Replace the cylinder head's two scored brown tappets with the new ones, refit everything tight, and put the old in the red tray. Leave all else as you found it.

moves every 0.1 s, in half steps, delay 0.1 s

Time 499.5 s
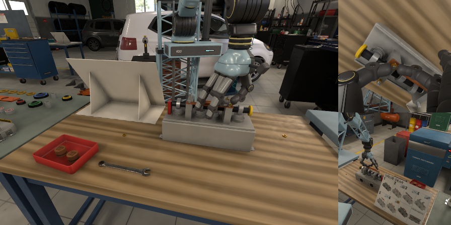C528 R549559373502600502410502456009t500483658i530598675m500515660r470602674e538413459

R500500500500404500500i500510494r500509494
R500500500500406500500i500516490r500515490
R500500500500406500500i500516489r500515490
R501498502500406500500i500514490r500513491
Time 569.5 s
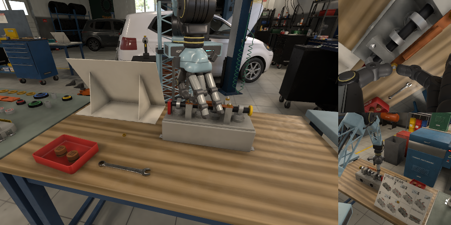C528 R516559381499600502549502413006t500484657i530616664m500513659r470619661e502410463

R500502500502596499500i500500499m500493497r500492505
R500502500500596500500t500505498i500497502r500493505
R500502500500594500500i500492505m500492496r500492505
R501502502500594500500t500506497i500492505m500491496r500492505
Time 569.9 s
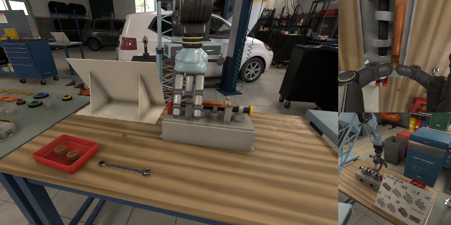C528 R516559381500600502474502403006t500484658i530615665m500513659r470610668e510409462

R500502500500594500500i500492505r500492505
R500502500500594500500i500492505r500492504
R500502500502594499500i500492505m500492496r500494503
R500502500502588499500i500492504r500495502e533500498
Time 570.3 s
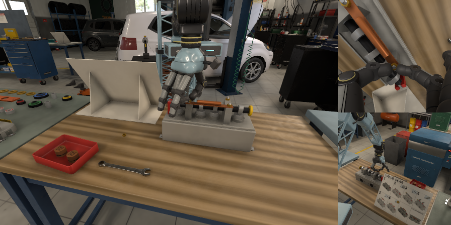C528 R516559381502600501419502441006t500484658i530604672m500513659r470600674e518408462

R502502499501556502500t500505497i500494503r500496502
R502502499501522502500i500495502m500493497
Rr500498501
Ri500497501
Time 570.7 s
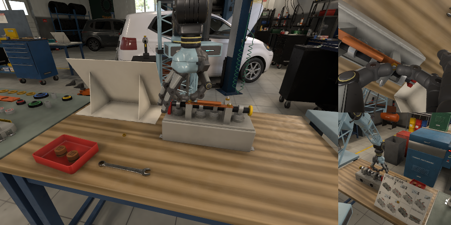C528 R516559381502600501404503472006t500484658i530596675m500513659r470596676e523408462

Rt500504498i500499500m500495498
Rt500501499i500501500m500498499
R502502499500496500500t500499500m500501500
R502502499500492500500
R502502499500482500500t500498500m500501500
R500502500500452500500t500498500m500502500
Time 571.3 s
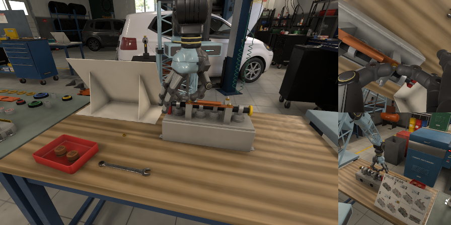C528 R516559381502600501405502470007t500483657i530596676m500514659r470595676e523408462

R498500501498422501500t500498500m500502500
R500500500498408501500m500502500
R501498502500406500500t500499500i500502499r500502499
R500500500500406500500i500509495r500510495
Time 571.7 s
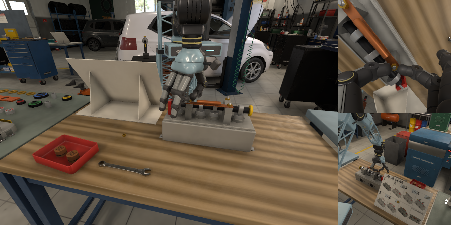C528 R516559381501600502429502430011t500481658i530596676m500516659r470595676e518408462

R500500500500406500500i500517490r500519489e453504501
R500500500500406500500i500518489m500501501r500519488
R500500500500406500500i500516489r500516489
R500500500500406500500i500512491r500512491
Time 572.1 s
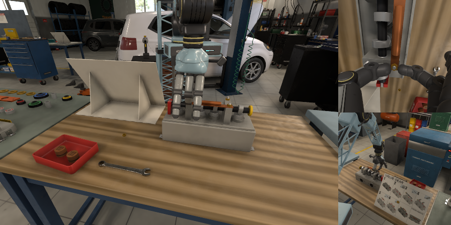C528 R516559381500600502489502401012t500481657i530611667m500516659r470611667e509409462

R501500502500406500500r500508494
R501498502500406500500i500504496
R500500500500412500500r500502498
R500500500500444500500i500502498
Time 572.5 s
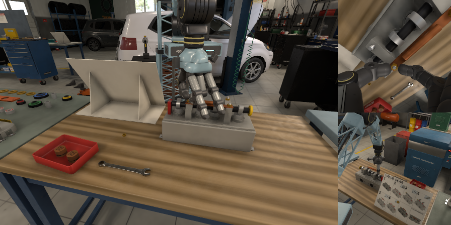C528 R517559381498600502554503416013t500481657i530623658m500517660r470624658e502410463

R498500501500478500500
Rr500503497
R500500500
Rt500501500m500498500r500503497
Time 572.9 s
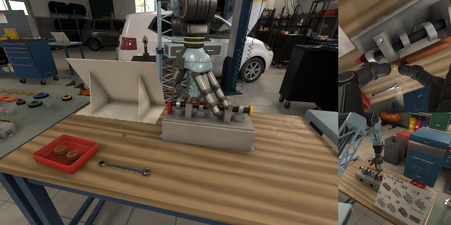C528 R516559381498600502573503432013t500481657i530622659m500517660r470622660e498411463

Ri500502498m500499500
R500500500500502500500t500503499i500501499m500495498r500502498
Rt500501500i500502498m500499500r500503497
R500500500500502500500i500503497
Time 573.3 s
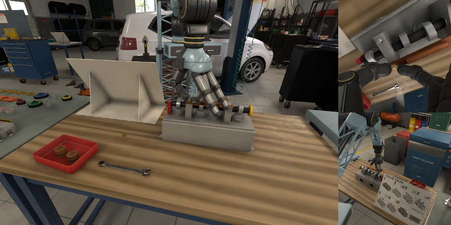C528 R516559381498600502573503432010t500482657i530622660m500515660r470621660e499411463

R500500500500506500500t500502499i500502498m500496498r500503498
R500500500500516500500t500503499i500500499m500495498r500501499
R500500500500544500500i500499501r500499501
R500500500500574500500r500497503
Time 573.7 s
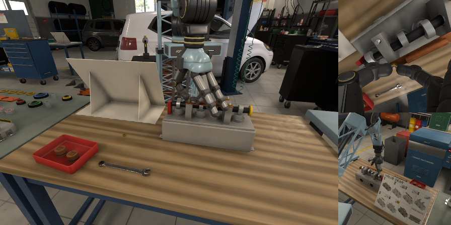C528 R516559381498600502567503425006t500483657i530619662m500513659r470621660e499411463

R500500500500592500500t500503499i500500499m500495498r500496503
R500500500500596500500i500499501m500494498e533494498
R500500500500596500500t500504498i500497502m500493497r500496503
R500502500502594499500t500505498i500493505r500493505
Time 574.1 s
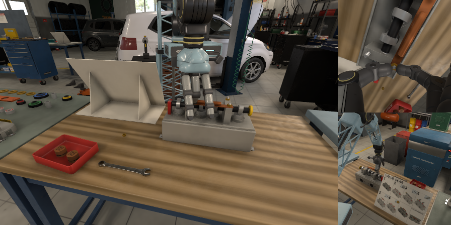C528 R516559381499600502508502400006t500483657i530618663m500513659r470617663e506409462

R501502502500594500500i500495504m500492496r500492506
R501502502500594500500t500506497i500499501m500491496r500492505
R501502502500594500500i500501499r500493504
R500502500500594500500i500499501r500494504
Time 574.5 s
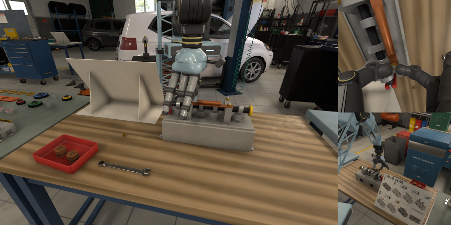C528 R516559381501600502444502417006t500484657i530611668m500513659r470608670e514408462

R500502500500594500500i500498501m500492496r500493504
R502502499500588500500t500505497i500496502r500494503
R502502499500556500500r500496502
R502502499500522500500t500505498i500495503m500493497r500496501
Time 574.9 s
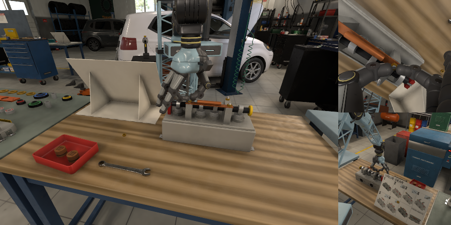C528 R516559381502600501408502462006t500484658i530608670m500513659r470601674e522408462

Ri500494504r500496502
Ri500494503r500496502
Rt500503498i500497501m500495498r500498501
Rt500501499i500502499m500498499r500501500
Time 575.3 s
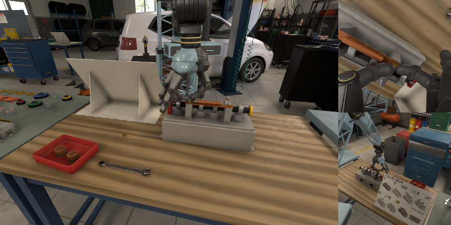C528 R516559381502600501404502472006t500484658i530600674m500513659r470596676e524408462

R502502499500496500500t500499500i500505498m500501500r500502499
R502502499500492500500
R502502499500480500500t500498500
R502502499500452500500t500498500m500502500
R500500500500424500500t500498500m500502500
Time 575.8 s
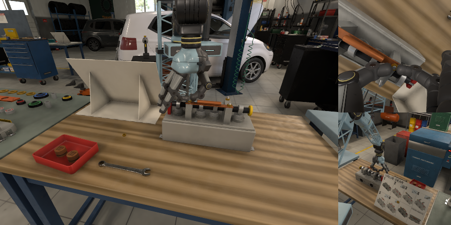C528 R516559381502600501405502468007t500483658i530605672m500514659r470597675e523408462

R500500500500408500500i500500499m500502500
R500500500498404501500e454504502
R500500500498406501500i500509494r500512493
R498500501500406500500i500515490r500517490
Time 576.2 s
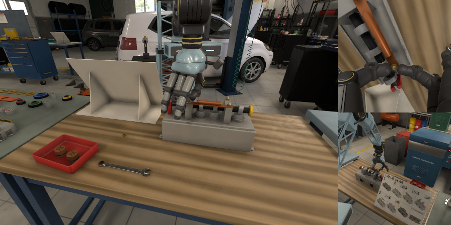C528 R517559380501600502442502419012t500481658i530604672m500516659r470597675e516408462

R500498500500406500500i500514490r500518488
R501500502500406500500i500509492r500515489
R501500502500406500500i500507494r500511492
R500500500500406500500r500507494
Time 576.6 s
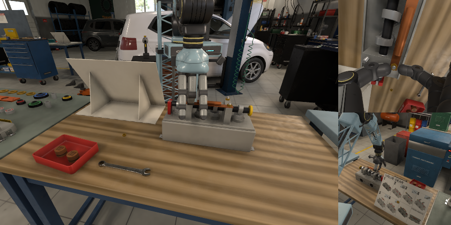C528 R516559381500600502506502400012t500481657i530619662m500516659r470617663e507409462

R500500500500406500500i500503497
R500500500498412501500i500501499
R500500500498444501500r500501499
hold
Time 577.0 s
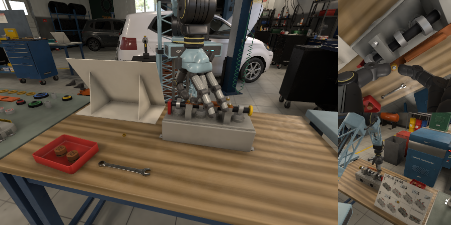C528 R516559381498600501566502425012t500481657i530624658m500516659r470624657e500411463

R500500500r500501500
hold
hold
hold
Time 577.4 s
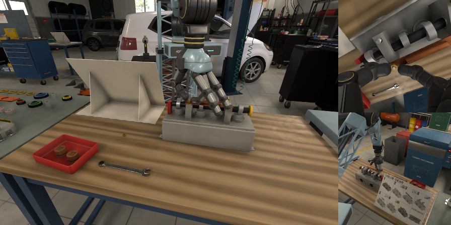C528 R516559381498600501573502432012t500481657i530625657m500516659r470625656e499411463

Rt500503500m500497500
Rt500501500m500498500
Rt500505497i500495504m500492496r500497502
R500500500500502500500t500502501i500500499m500499501r500500499
R500500500500506500500t500502499i500499500m500497499r500499500
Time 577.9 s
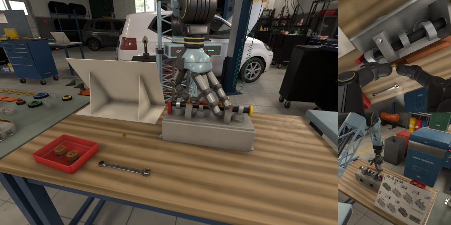C528 R516559381498600501573502431006t500483657i530622659m500513659r470623659e499411463

R500500500500516500500i500498502m500496499r500497503
R500500500502544499500t500503499i500498502m500495498r500497503e510498497
R500500500502574499500t500503499i500496504r500495504
R500502500502592499500t500504498i500493505m500494497r500492506
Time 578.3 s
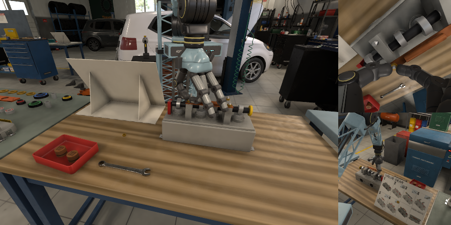C528 R516559381499600502556502417006t500483657i530621660m500513659r470621660e500411463

R500502500500596500500t500505498i500492506m500493497r500492506
R500502500500596500500i500492506m500492496r500492505
R501502502500594500500t500506497i500492505r500492505
R501502502500594500500i500492505m500491496r500492505
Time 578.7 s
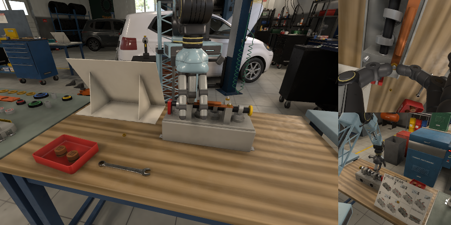C528 R516559381500600502491502400006t500484658i530612667m500513659r470611667e508409462

R500502500500594500500i500492505r500493504e534498500
R500502500502594499500i500492505r500492504
R500502500502594499500i500492504m500492496r500492504
R503502500500594500500t500505497i500492504
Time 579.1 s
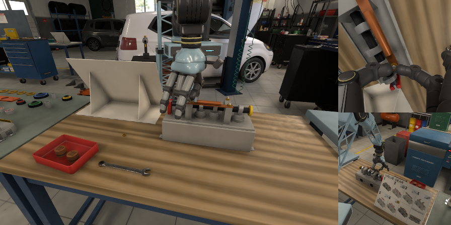C528 R516559381502600502437503422006t500484658i530604672m500513659r470603672e515408462

R503502500500588500500i500494503m500493497r500495503
R502502499500556500500r500496502
R502502499501522502500
Rt500504498
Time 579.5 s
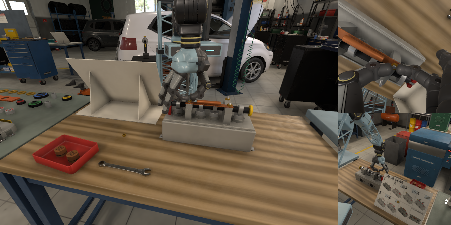C528 R516559381503600501404503471006t500484658i530595676m500513659r470596676e523408463

hold
Rt500503499m500495498
Rt500501499m500498499
R502502499500496500500t500499500m500501500
R502502499500492500500
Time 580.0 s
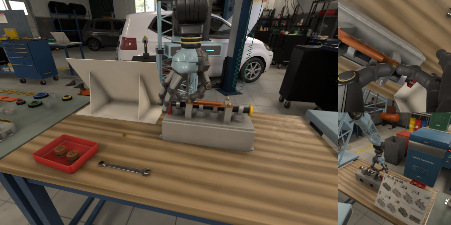C528 R516559381502600501404502471006t500484658i530595676m500513659r470595676e523408462

R502502499500482500500t500498500m500501500
R500502500500452500500t500498500m500502500
R500500500500422500500t500498500m500502500
R500500500500408500500m500502500
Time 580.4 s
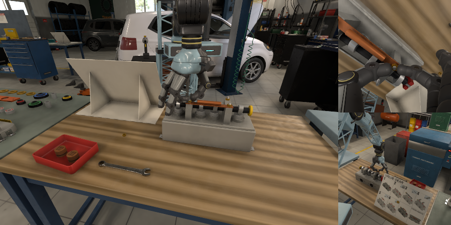C528 R516559381502600502414502450010t500482658i530595676m500515659r470595676e522408462

R500500500500406500500
R500500500500406500500i500514492r500514493
R500500500500406500500i500520489r500520489e453502501
R500500500500406500500i500520488m500500501
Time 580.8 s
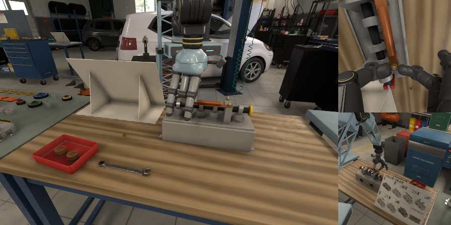C528 R516559381500600503456502410012t500481657i530598675m500516659r470598675e514409462

R500500500499406498500i500515489r500515489
R500500500499406498500i500510492r500511491
R501498502500406500500i500507494r500509493
R501498502498406501500
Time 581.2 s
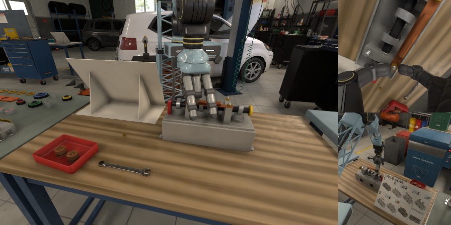C528 R516559381499600502531502405012t500481657i530622660m500517660r470621660e505410462

R500500500498412501500i500502498
R498500501500444500500
hold
R502500499500498500500
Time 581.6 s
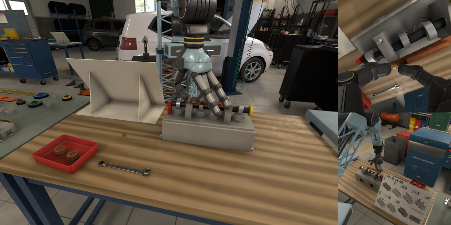C528 R516559381498600501573502432012t500481657i530624657m500517660r470624657e498411463

hold
Rt500501501m500498500
Rt500500501m500499499
Rt500504498i500498502m500494497r500499501
R500500500500502500500t500501500i500501500m500499500r500500499
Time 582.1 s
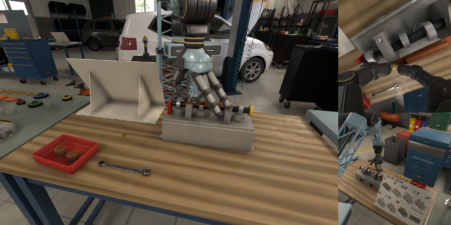C528 R516559381498600501573502432010t500481658i530624657m500515660r470624657e498411463

hold
R498500501500506500500t500504498i500497503m500495498r500498501
R500500503500516500500t500503499m500496498r500499501
R501500502500546500500i500496503
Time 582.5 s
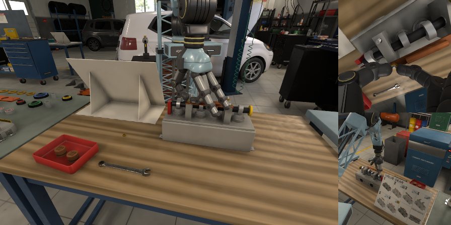C528 R516559381498600501571502429006t500484657i530623659m500513659r470619662e499411463

R500500500502574499500i500497502m500495498r500501499
R500500500502592499500t500503499i500497502m500494498r500499501
R500502500500596500500t500504498i500499500m500494497r500498502e534496500
R500502500500596500500t500505498i500501499m500493497r500498502
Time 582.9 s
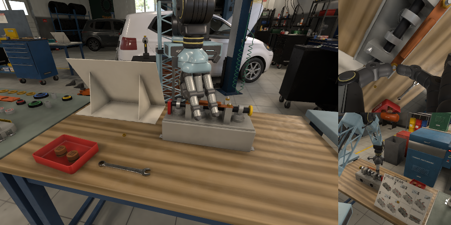C528 R516559381499600502525503403006t500484658i530613666m500513659r470617664e504410462

R500502500500594500500i500501499m500492496r500497502
R500502500502594499500t500506497i500501500m500491496r500496503
R500502500500594500500i500499500r500496503
R500502500500594500500i500499500m500492496r500498501
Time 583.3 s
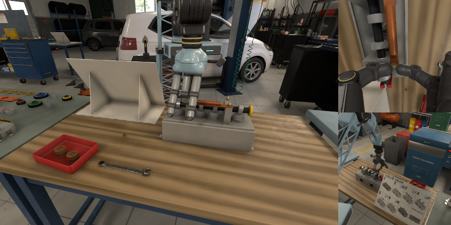C528 R516559381501600502459503409006t500484658i530610669m500513659r470611668e511409462

R502502499500594500500t500505497i500496503r500498501
R502502499500594500500i500492505m500493497
R502502499500588500500t500505498i500494504r500495503
R502502499500556500500i500499501m500494497r500494503
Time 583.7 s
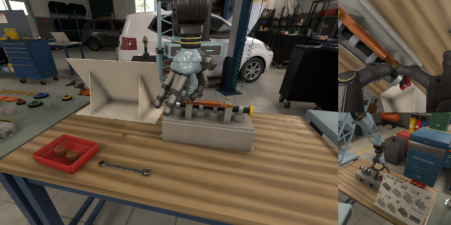C528 R516559381502600501411502455006t500484658i530605672m500513659r470608670e520408462

R502502499500522500500t500504498i500499500r500495503
Ri500501499r500496502
Rr500495502
Rt500503498i500499500m500496498r500497501
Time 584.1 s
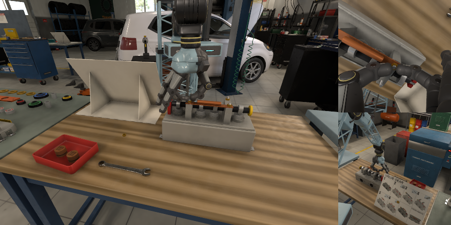C528 R516559381502600501404502472006t500484658i530604672m500513659r470600674e523408463

Rt500501499i500499501m500498499r500501499
R502502499500496500500t500499500m500501500r500504498
R502502499500492500500
R502502499500480500500t500498500m500501500
R500502500500452500500m500502500r500501500
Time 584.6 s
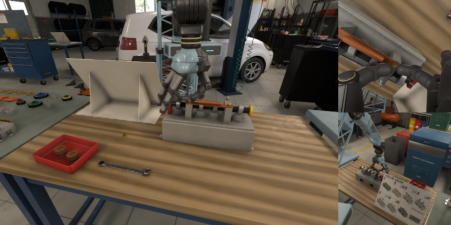C528 R516559381502600501405502469007t500484658i530604673m500514659r470602673e523408462

R500500500500424500500t500497500m500502500
R500500500500408500500t500498500m500502500
R500500500498404501500e455502499
R500500500498406501500i500509494r500509494
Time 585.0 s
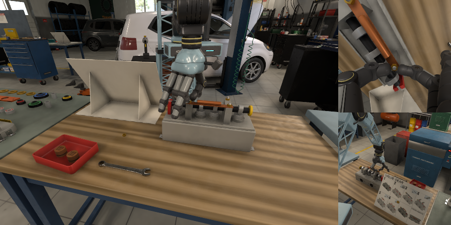C528 R516559381502600502435502424012t500481658i530603673m500516659r470603673e518408462

R500498500500406500500i500514490r500514491
R500500500500406500500i500514490r500514490
R500500500500406500500i500510492r500511491
R500500500500406500500i500508493m500500501r500505496
